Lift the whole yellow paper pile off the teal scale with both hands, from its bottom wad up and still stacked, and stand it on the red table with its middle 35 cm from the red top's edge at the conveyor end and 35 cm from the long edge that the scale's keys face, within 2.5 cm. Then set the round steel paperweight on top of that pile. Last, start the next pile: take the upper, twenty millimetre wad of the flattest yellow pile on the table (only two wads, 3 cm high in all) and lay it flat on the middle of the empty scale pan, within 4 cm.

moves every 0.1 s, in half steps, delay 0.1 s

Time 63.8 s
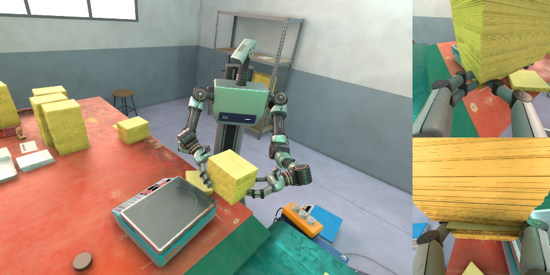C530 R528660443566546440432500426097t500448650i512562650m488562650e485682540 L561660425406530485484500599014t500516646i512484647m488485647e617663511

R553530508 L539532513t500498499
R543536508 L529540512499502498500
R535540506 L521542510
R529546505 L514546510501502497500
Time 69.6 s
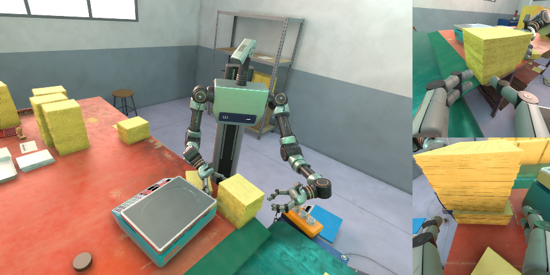C530 R533688453566546440433500426126t500421643i512578644m488578644e494691562 L592681430406532486486501599030t500524646i512477647m488477647e636666517

R480446510501502504500m500489502 L509470511
R472426511500502507500t500511501i500489501m500488501 L513460513499496503500
R461412506500504512500t500505500i500488500m500489500 L517448515499494503500
R455410496499504517500t500503500i500489500m500489500 L518444517499494503500
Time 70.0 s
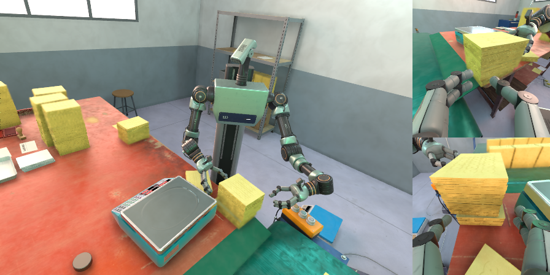C530 R529678454564548440432498427111t500438646i512567647m488565647e488689559 L593675432406532484484501599030t500524646i512477647m488477647e639668519

R445414481499506524500t500503500i500489500m500489500 L520440516499494503500
R440424467501510531500t500504500i500488500m500489500 L518440517499496503500
R440428456500512536500t500505500i500489500m500489500 L521440517499496503500
R445440445500512536500t500507500i500489500m500489500 L521442517499494506500
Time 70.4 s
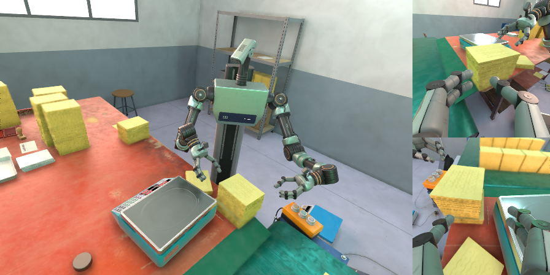C530 R517660450551558437430486430093t500442646i512553647m488552647e479682543 L597663435407530480479501598030t500524646i512477647m488477647e644668522

R454456432500510536500t500508500i500488500m500489500 L519440519499494506500
R460470421501510538500t500509500i500488500m500488500 L519440519499494503500
R467484412501512538500t500509500i500488500m500489500 L520442516499494503500
R473492408500512536500t500509500i500495500m500495500 L518442517499496503500
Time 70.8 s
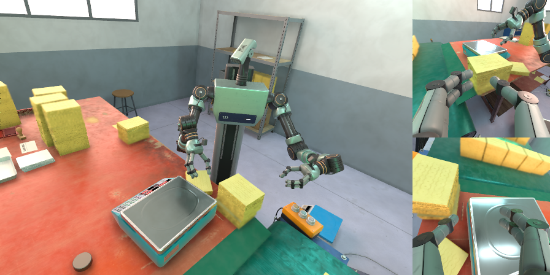C530 R506651435529569434431467436070t500451646i512539647m488539647e486672524 L602651438407528476475500597030t500524646i512477647m488477647e651667525

R482504409499510532500t500509500i500495500m500495500 L517446515499496503500
R492514414499508527500t500511500 L514452515499496503500
R503528417498506523500t500503499i500495499m500495499 L510464512
R513538420498506518500t500512497i500489497m500489497 L505476508498498501500
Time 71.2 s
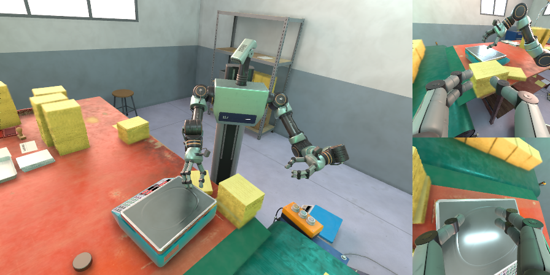C530 R501651416508574433435453440052t500462646i512532647m488532647e497663513 L606640441408527473472500596030t500524646i512477647m488477647e657664526

R519544423498506516500t500503500i500499500m500499500
R520544428497504514500t500511498i500495499m500495499 L499496503
R518546429498502511500t500499501i500505501m500506501 L499498503
R517544434498502511500
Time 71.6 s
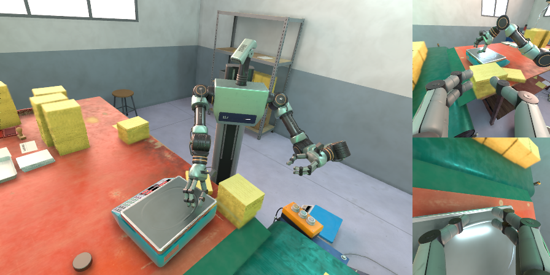C530 R504660399496574433439445443039t500470645i512526646m488526646e505655508 L606637442408526472471500596030t500524646i512477647m488477647e658663526

R512542445498502508500i500505501m500505501
R509542458498502504500
R501540473
R497538481498500501500t500499500
